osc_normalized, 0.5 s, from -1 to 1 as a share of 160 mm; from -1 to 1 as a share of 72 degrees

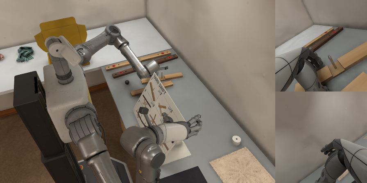R 423 -369 456, 53 73 -43, 81 -59 0, 104, tips 9 -10 133, 25 112 135, 7 113 135, -11 113 131. L 614 339 22, 15 2 -99, -16 -99 -4, 68, tips 11 -7 134, 24 -91 136, 6 -91 135, -11 -92 132. Base. Camera 122 -864 1125, 20 70 -69, 94 -33 -6

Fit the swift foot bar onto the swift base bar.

[0.000, 0.000, 0.000, 0.000, 0.000, 0.000, -1.00, 0.000, 0.000, 0.000, 0.000, 0.000, 0.000, 0.000, 0.000, 0.000, 0.000, 0.000, 0.000, -0.006, -0.017, 0.496, 0.010, 0.007, -0.096, -0.25, 0.004, -0.009, 0.000, 0.000, 0.000, 0.000, 0.000, 0.000, 0.000, 0.000, 0.000, 0.000, 0.000, 0.000, 0.000]
